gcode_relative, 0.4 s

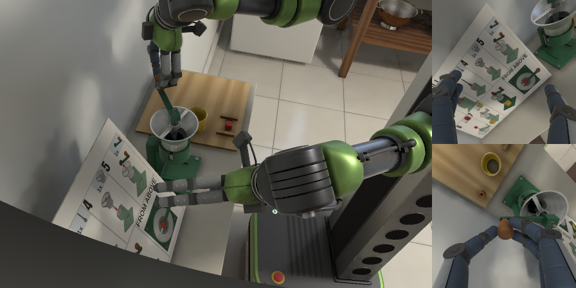R 558 24 241, 10 8 -99, -53 85 1, 16, tips 0 -17 144, 12 15 146, -12 17 146. L 463 298 228, 79 -19 -58, -58 -53 -62, 126, tips 0 75 145, 12 -74 147, -12 -74 147. Base. Camera 444 651 782, -2 -64 -77, -100 -6 7

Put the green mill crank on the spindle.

T1 G91 G1 X0.0 Y0.0 Z0.0 A0.0 B0.0 C0.0 S22.6
T1 M100 (thumb) 0.0 -9.7 2.3
T1 M100 (index) 0.0 8.7 1.5
T1 M100 (middle) 0.0 9.6 2.2
